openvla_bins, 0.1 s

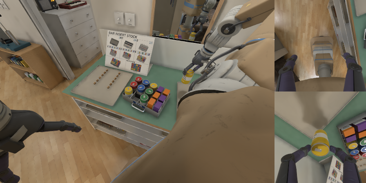R 315 -118 654, -11 46 88, -91 32 -27, 47, tips 0 -33 146, 0 31 146. L -220 148 269, 0 67 74, 64 -57 51, 126, tips 0 75 146, 0 -74 147. Base. Head -50 48. Camera 609, 0 -67 -75

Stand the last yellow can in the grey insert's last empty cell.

101 130 127 128 111 110 66 128 128 128 128 128 128 128 128 128 128 128 128 255 128 128 128 128 128 128 128 128 128 128 128
